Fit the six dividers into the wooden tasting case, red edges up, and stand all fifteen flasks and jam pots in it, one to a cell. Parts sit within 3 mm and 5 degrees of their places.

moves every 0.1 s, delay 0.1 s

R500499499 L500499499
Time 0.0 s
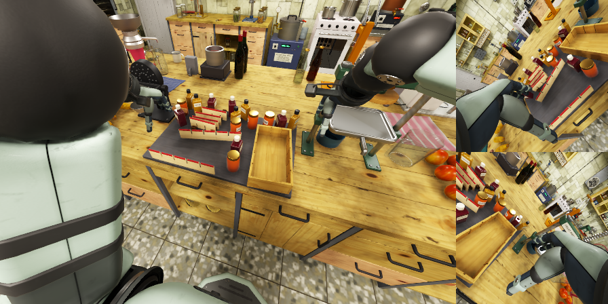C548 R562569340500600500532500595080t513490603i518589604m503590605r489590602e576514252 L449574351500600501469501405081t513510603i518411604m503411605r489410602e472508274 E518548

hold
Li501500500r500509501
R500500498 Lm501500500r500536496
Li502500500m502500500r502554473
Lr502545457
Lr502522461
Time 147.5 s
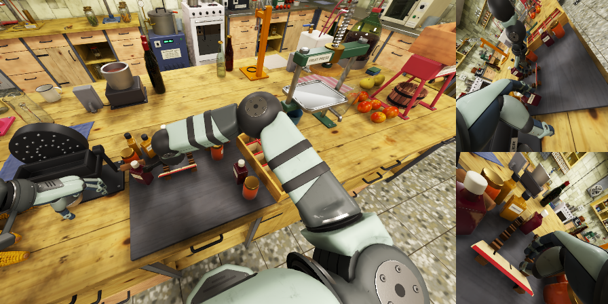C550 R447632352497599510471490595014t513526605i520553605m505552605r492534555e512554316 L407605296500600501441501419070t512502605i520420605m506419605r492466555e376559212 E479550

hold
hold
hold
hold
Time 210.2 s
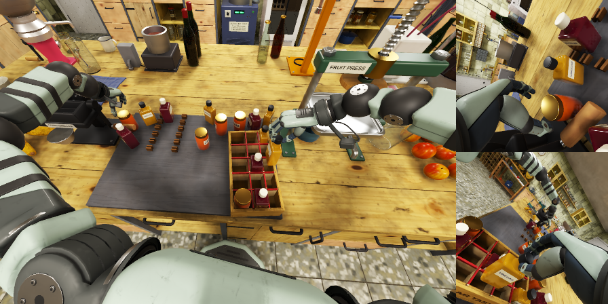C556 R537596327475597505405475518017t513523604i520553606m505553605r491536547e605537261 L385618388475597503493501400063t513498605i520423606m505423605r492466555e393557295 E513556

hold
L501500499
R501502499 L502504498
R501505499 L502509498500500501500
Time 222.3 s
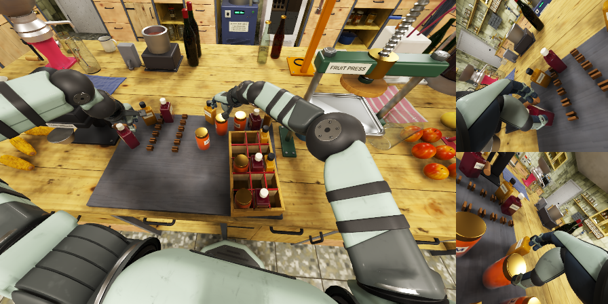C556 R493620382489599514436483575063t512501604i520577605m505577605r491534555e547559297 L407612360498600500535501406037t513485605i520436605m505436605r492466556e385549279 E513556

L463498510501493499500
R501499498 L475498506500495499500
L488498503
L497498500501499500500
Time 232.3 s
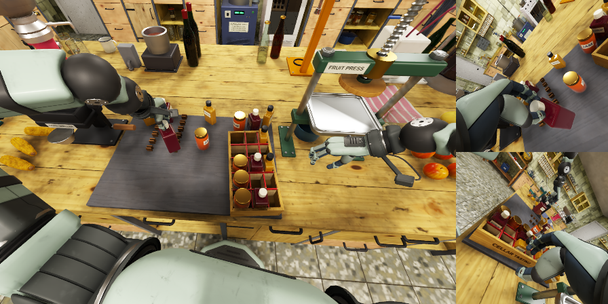C556 R568604311484599505407483533036t513515605i520563606m505564605r491534555e619544237 L458592338500600500504500400017t513477604i520448605m506447605r492464547e405522282 E513556

Rm500499500 L549489479500510500500
L550489479500509499500
L551489479500509499500
L551490479500510500500
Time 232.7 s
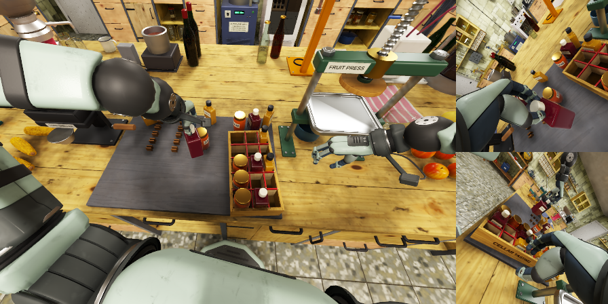C556 R568603311484599505407483533036t513515605i520563606m505563605r491534555e619544237 L477588330500600501491501400017t513477604i520448605m506447605r492464547e421513283 E513556

L550491479500510500500
L550492479500509499500
L550494479500509499500e538493502
L550496479500509499500
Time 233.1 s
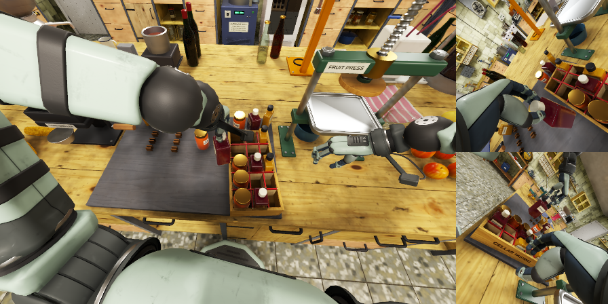C556 R568603311484599505407483533036t513515605i520563606m505563605r491534555e618544237 L500585322500600501477501403017t513477604i520448605m506447605r492464547e438508283 E513556

L548500480500509500500
L545504481500509500500
L533512486500507499500
L518518492500504499500
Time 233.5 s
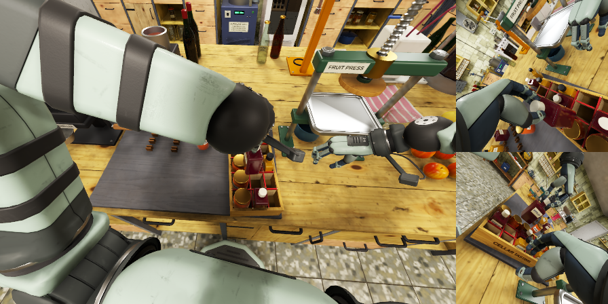C556 R568603311484599505407483533036t513515605i520563606m505563605r491534555e618544237 L521586313499600501464501407017t513477604i520448605m506447605r492464547e454507283 E513556

L506520496
L500519498
L498511499
hold
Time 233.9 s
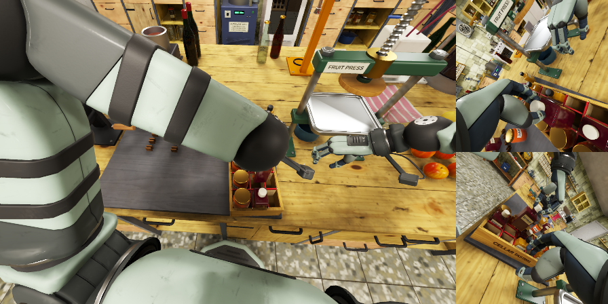C556 R568603311484599505407483533036t513515605i520563606m505563605r491534555e618544237 L524595312500600501462501407017t513477604i520448605m506447605r492464547e459509285 E513556

hold
hold
hold
hold
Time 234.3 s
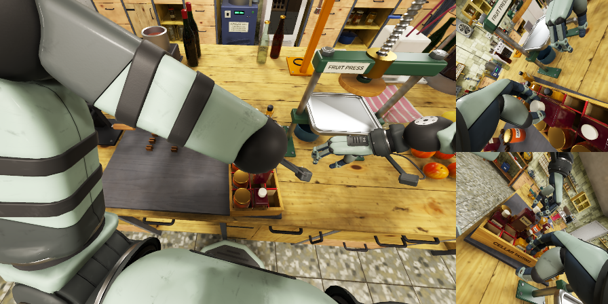C556 R568603311484599505407483533036t513515605i520563606m505563605r491534555e618544237 L524595312500600501462501407017t513477604i520448605m506447605r492464547e459509285 E513556

R498499500 L498499500
R497499500 L497499500
hold
R498500499
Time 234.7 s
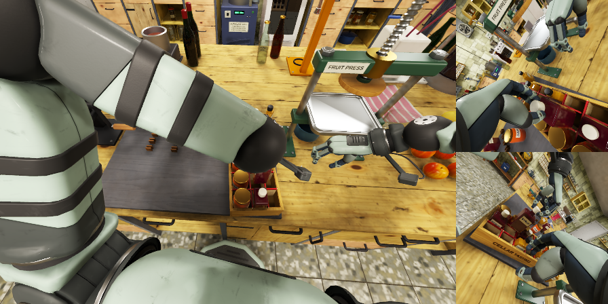C556 R568603312484599505407483533036t513515605i520563606m505563605r491534555e618544238 L524595312500600501462501407017t513477604i520448605m506447605r492464547e459509285 E513556

hold
hold
L498501499
L498504499501501499500
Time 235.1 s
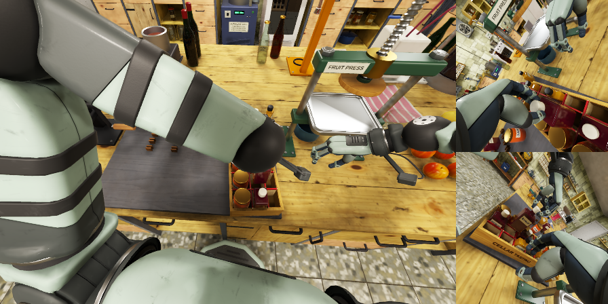C556 R568603312484599505407483533036t513515605i520563606m505563605r491534555e618544238 L524595313500600501462501407017t513477604i520448605m506447605r492464547e459509285 E513556

L499508499
L499510498500501499500
L499512498500501499500
L499513499501501499500
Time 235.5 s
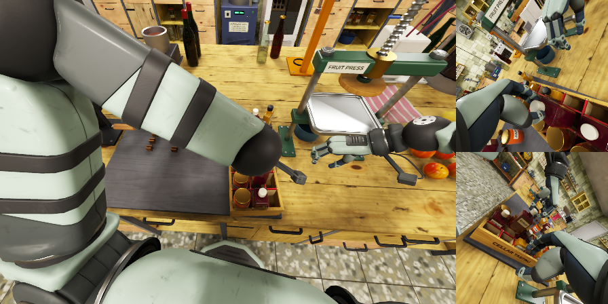C556 R568604312484599505407483533036t513515605i520563606m505563605r491534555e618544238 L524600312501600501461502408017t513477604i520448605m506447605r492464547e461511287 E513556

L499516499e510509510
L498520499
L498523499
L499524499
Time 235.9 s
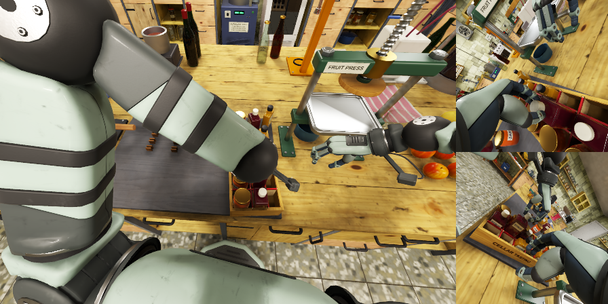C556 R568604312484599505407483533036t513515605i520563606m505563605r491534555e618544238 L524608313502600502460503408017t513477604i520448605m506447605r492464547e466515291 E513556

L499522499
L499518499t501490497i499506498m499506497
L498512499t500496499i500502499m500502499
L498506499t500501500i500499500m500499500
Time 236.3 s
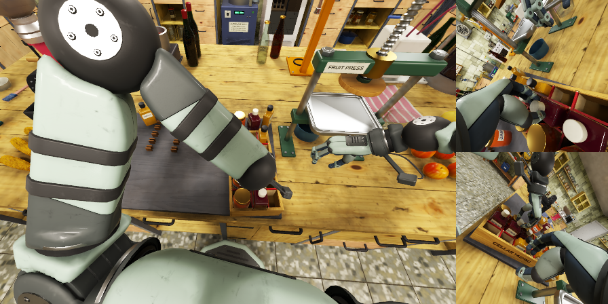C556 R568604311484599505407483533036t513515605i520563606m505563605r491534555e618544238 L524618313502600502460503408018t513477604i521448605m505447605r492464547e471520294 E513556

L499502499
L499500498t500501500i500499500m500499500
Lt500501500i500499500m500499500
Lt500503500i500497500m500497500
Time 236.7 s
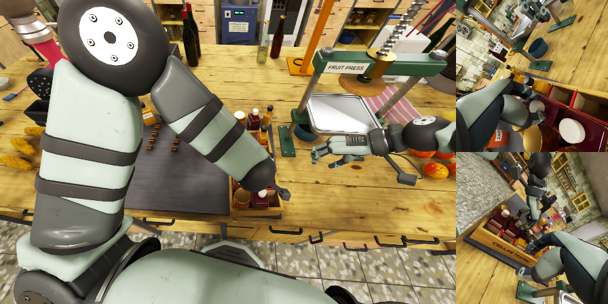C556 R568604312484599505407483533036t513515605i520563606m505563605r491534555e618544238 L524619313502600503460503408021t513479604i521446606m506444606r492464547e472520294 E513556

Lt500506500i500492500m500492500r500501502
Lm500491499r500501504
Lt500503500i499495500m500495500r500502505
L499500499m500499500r500501505
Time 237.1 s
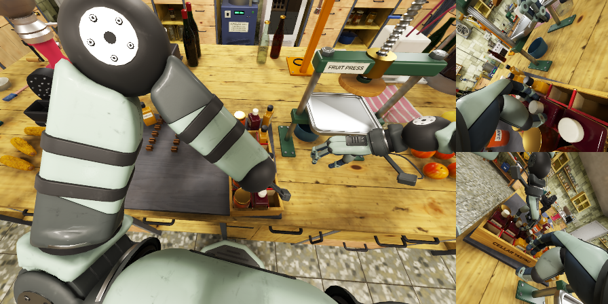C556 R568604312484599505407483533036t513515605i520563606m505563605r491534555e618544238 L524619313502600502460503408033t513483604i521439606m506437605r492465550e472520294 E513556

Lr500500504
Lm500501500r500500503
hold
Lr500500501
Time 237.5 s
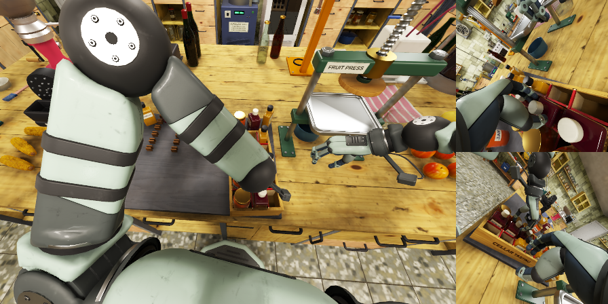C556 R568604312484599505407483533036t513515605i520563606m505563605r491534555e618544238 L524619313502600502460503408034t513484604i520438606m506437605r492466555e472520294 E513556

R496499499501502500500 L498495499
R492500497501504499500 L499487499
R487502496501508498500 L498482501
R482503498502512497500 L496481504
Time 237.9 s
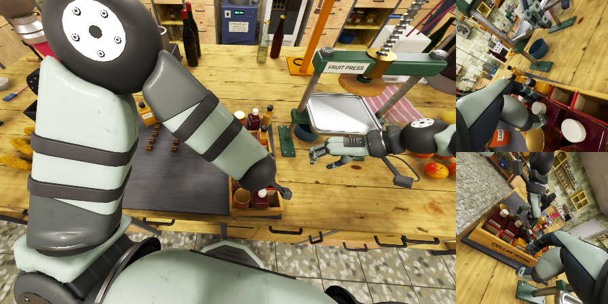C556 R564605311487599508410485541036t513515605i520563606m505563605r491534555e618545236 L524614313502600502460503408034t513484604i520438606m506437605r492466555e469518293 E513556

R478504503503515497500 L491486513500498500500t500501500i500498500m500499500
R477504509503517497500 L484491527500497500500
R478505516503517497500 L478496538500496500500i500499500
R479505523504517497500 L474498545500495500500e470510518
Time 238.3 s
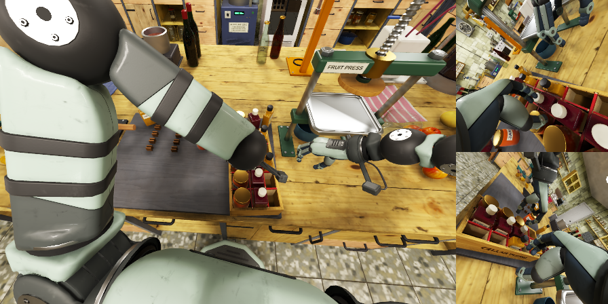C556 R556606316493599514420486559036t513515605i520563606m505563605r491534555e616542240 L518610324502600502464503407036t513485604i520436606m506436605r492466555e459517296 E513556

R481505530504518496500 L473499547500495500500e470512518
R483504537503518496500 L473499547500494500500e473512515
R485504543503517497500 L473499547500494500500
R488505547504516497500e469494544 L473500547500495500500
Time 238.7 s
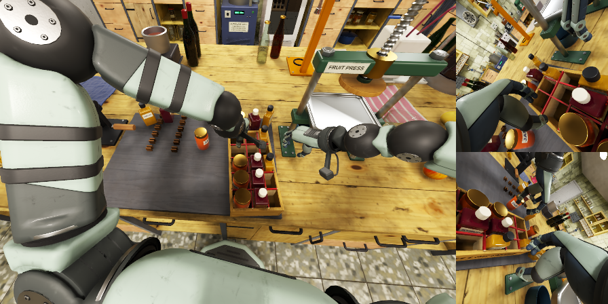C556 R550609332504598519438487578036t513515605i520563606m505563605r491534555e606534256 L507610345501600502472502404036t513485604i520436606m506436605r492466555e447522302 E513556

R490504549504515497500e467498543 L473500547500495500500
R491503550503514497500e465501540 L474500547500494500500
R493503551503513497500 L474500546500494500500
R495503550503512498500 L474501546500495500500
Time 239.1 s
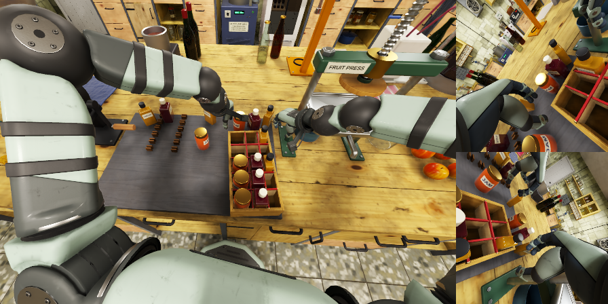C556 R547610354513597521456486589036t513515605i520563606m505563605r491534555e591534274 L495610366501600501480501402036t513485604i520437606m506436605r492466555e441527306 E513556

R496502550502511498500 L474501546501495500500
R497502551502510498500 L474501546501494501500
R497502549503510498500 L475500545500495501500
R499502547503509498500 L476500544500495500500
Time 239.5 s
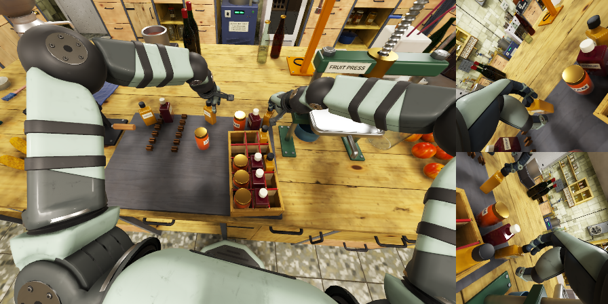C556 R546612379520596522472484595036t513515605i520563606m505563605r491534555e575540286 L482611389500600500489500401036t513485604i520437606m506436605r492466555e442534311 E513556

R500501539502507498500 L480500536500496500500
R500500527501505498500 L486499525501497500500
R500499514501503499500 L493498514501498500500
L497498504
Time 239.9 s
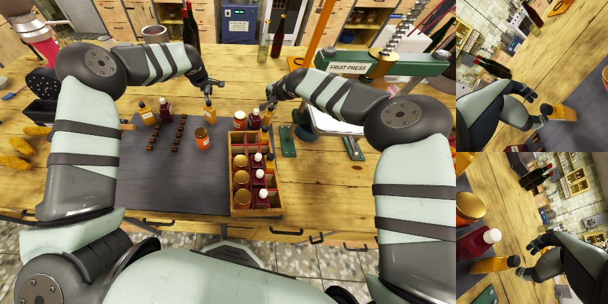C556 R545612390523595521478484596036t513515605i520563606m505563605r491534555e563548292 L477611399501600500493500400036t513485604i520437606m506436605r492466555e445540314 E513556

hold
R502499498
R501499499
hold
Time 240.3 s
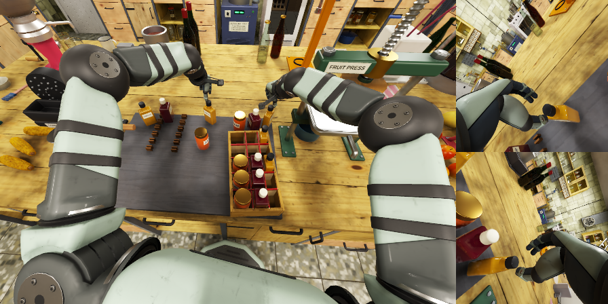C556 R546612390523595522478484596036t513515605i520563606m505563605r491534555e563548293 L477611399500600501493501400036t513485604i520437606m506436605r492466555e445540314 E513556

hold
R501499498
R503499498 L502499497
R503499498
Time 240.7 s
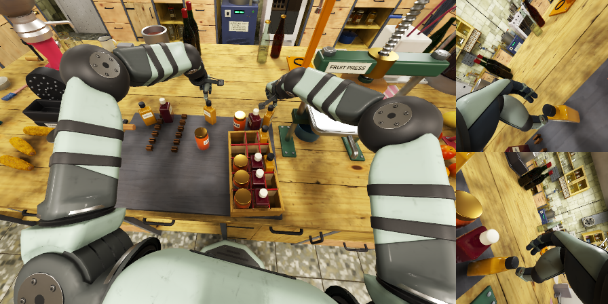C556 R546612390523595522478484596036t513515605i520563606m505563605r491534555e563548293 L477611399501600501493501400036t513485604i520437606m506436605r492466555e445540314 E513556

hold
hold
hold
R500504498
R500510498
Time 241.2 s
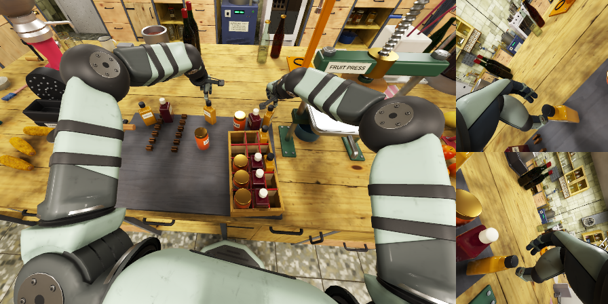C556 R546613390523595522478484596036t513515605i520563606m505563605r491534555e563548293 L477611399501600501493501400036t513485604i520437606m506436605r492466555e445540314 E513556

R500513498
R500512498
R500512498
R501510498t500502500i500497500m500499500
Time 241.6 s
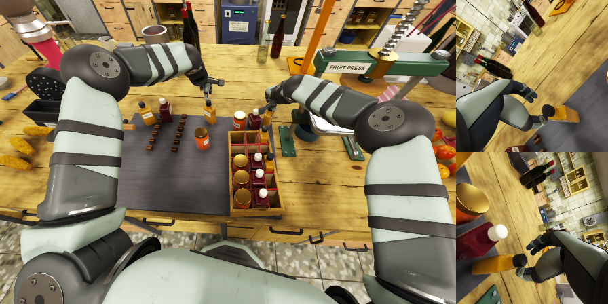C556 R546619390523595521478484596036t513515605i520563606m505563605r491534555e563551294 L477611399501600501493501400036t513485604i520437606m506436605r492466555e445540314 E513556

R501506498t500506500i500494500m500495500
R501503498
Rt500505500i500494500m500495500
Rt500505500i500494500m500495500
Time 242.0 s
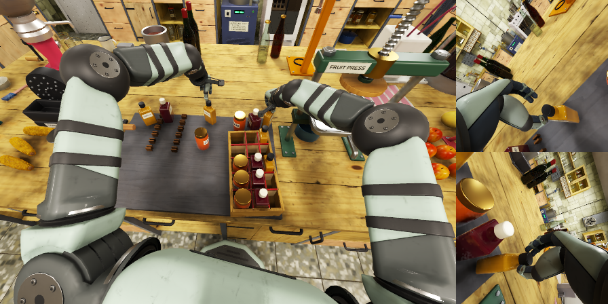C556 R546621390523595522477484596025t513520605i520557606m505558605r491534555e563552294 L477611399501600501493501400036t513485604i520437606m506436605r492466555e445540314 E513556

Rt500505500i500494500m500495500
Rt500505500i500494500m500495500
Rt500500499i499498499m500495500
Rt500500499m500497500
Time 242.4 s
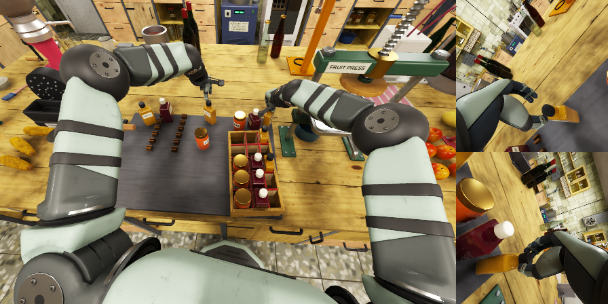C556 R546621390523595522478484596019t512521605i521553606m505554605r491534555e563552294 L477611399501600501493501400036t513485604i520437606m506436605r492466555e445540314 E513556

Rt501509498i499495499m500499499
Rt501515496i499493498m500497498r500500498
Rt502519495i499491497m500495497
R500499498i499490497r500500497
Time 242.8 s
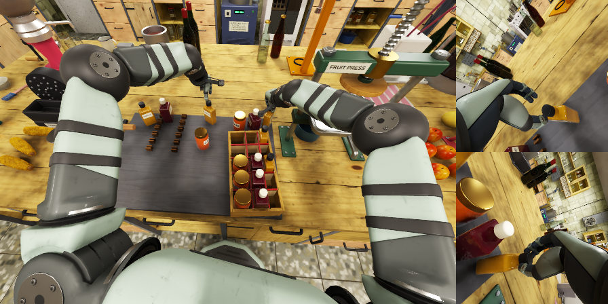C556 R546621390523595522478484596017t512523604i520553606m505553605r491534554e563552294 L477611399501600501493501400036t513485604i520437606m506436605r492466555e445540314 E513556

Rt502516496
Rm500494498r500500498
Rr500500498
R499499498
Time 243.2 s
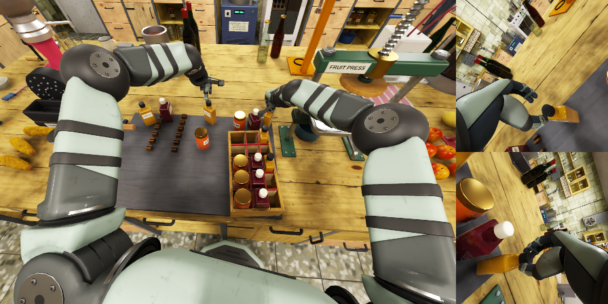C556 R546621390523595522478484596017t512523605i521552606m505553605r491534551e563552294 L477611399501600501493501400036t513485604i520437606m506436605r492466555e445540314 E513556

Rr500500498
hold
Rr500501498
hold
R501495498
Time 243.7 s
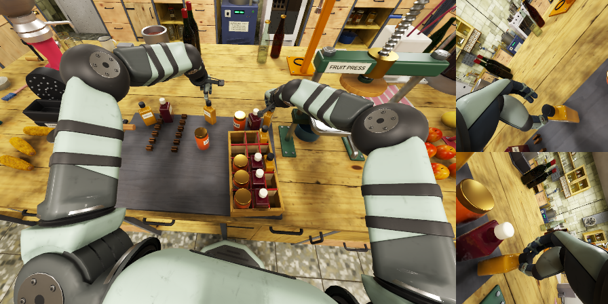C556 R546620390523595522477484596017t512523605i521552606m506553605r491535549e563552294 L477611399501600501493501400036t513485604i520437606m506436605r492466555e445540314 E513556

R500488498t503516495r500501498
R500475499
R500462498e499487496
R500456497
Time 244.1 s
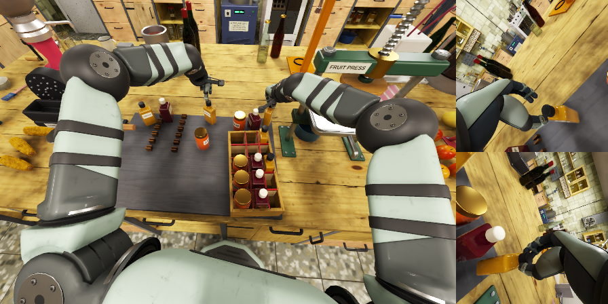C556 R546611390523595522477484596017t512523605i521552606m506553605r491536547e563547292 L477611399501600501493501400036t513485604i520437606m506436605r492466555e445540314 E513556

R501458497
R500462493500499500500
R498466485500496500500
R496469474500492500500
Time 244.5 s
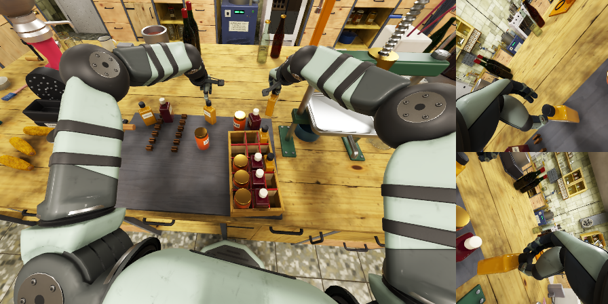C556 R545595387522595522475484595017t512523605i521552606m506553605r491536547e565538288 L477611399501600501493501400036t513485604i520437606m506436605r492466555e445540314 E513556

R494470464500489500500
R493472457499486500500t504516496i497490497m499494497r500501500
R492476454499485500500e530480473
R492481452499485500500e530485473
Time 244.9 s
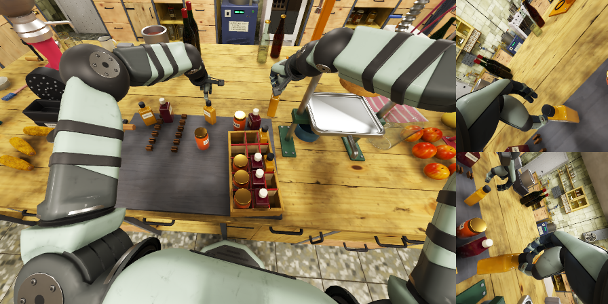C556 R542583370518595526457484589017t514523605i520553606m505553605r491536547e577526276 L477611399501600501493501400036t513485604i520437606m506436605r492466555e445540314 E513556

R491486451499484499500e528489473
R491495452499484499500
R492506455499485500500t501516495m500495498
R493518462499488500500
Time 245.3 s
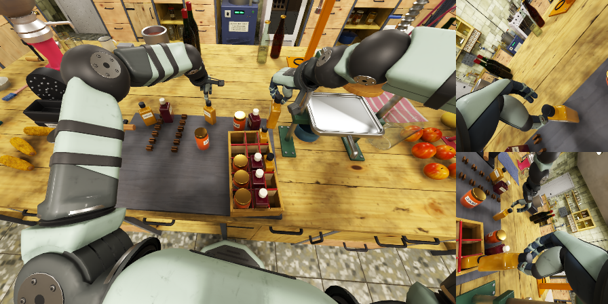C556 R537582350512595528437485576017t514523605i520553606m505552604r491537547e589523264 L477611399501600501493501400036t513485604i520437606m506436605r492466555e445540314 E513556

R495529474499492500500
R497531485499495500500
R498525494
R499514498
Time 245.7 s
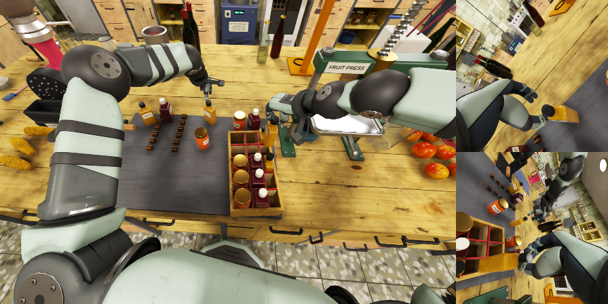C556 R536594343510595528431486571017t514523605i520553606m505553605r491537547e593527264 L477611399500600501493501400036t513485604i520437606m506436605r492466555e445540314 E513556

R499505498
Rt500516495
hold
hold
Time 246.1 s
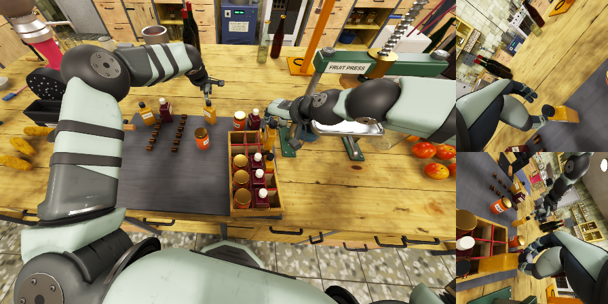C556 R536596343510595528431486571017t513523605i520553606m505553605r491537547e594527265 L477611399500600501493501400036t513485604i520437606m506436605r492466555e445540314 E513556

hold
hold
R500499500
hold
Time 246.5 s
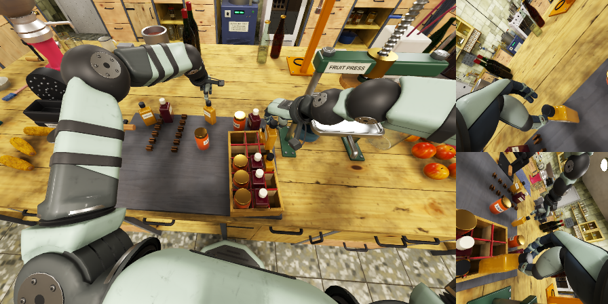C556 R536596343510595528431486571017t512523605i520553606m505553605r491537547e594527265 L477611399500600501493501400036t513485604i520437606m506436605r492466555e445540314 E513556

hold
hold
R500502498499500501500 L499504499
R500505499 L499510498
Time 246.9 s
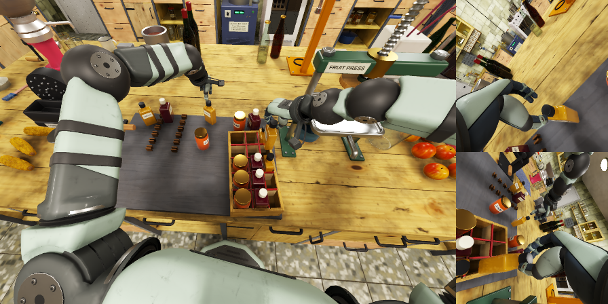C556 R536596343510596528431487571017t512523605i520553606m505553605r491537547e594528265 L477612399500600501493501400036t513485604i520437606m506436605r492466555e445540315 E513556

R500508499499500501500 L500513498
R499510499 L500513499
R500512499498500501500 L500511499
R500513498 L499510498t500498500i500503500m500502500
